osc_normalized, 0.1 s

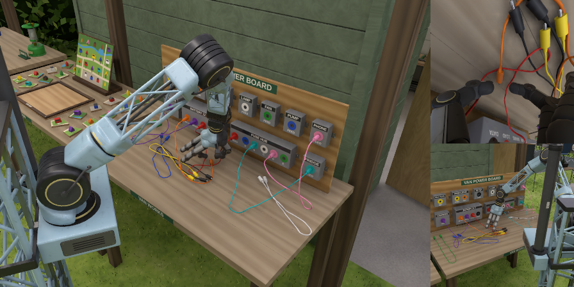R 619 390 36, -3 25 -97, -97 22 9, 28, tips 0 -28 158, 30 124 157, 0 23 160, -30 125 157. Base. Camera 178 -888 985, 29 79 -54, 94 -34 1

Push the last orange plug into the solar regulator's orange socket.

[-0.005, -0.019, 0.013, 0.000, 0.000, 0.000, 0.65, 0.000, 0.000, 0.000, 0.000, 0.000, 0.000, 0.000, 0.000, 0.000, 0.000, 0.000, 0.000, 0.000, 0.000, 0.000]
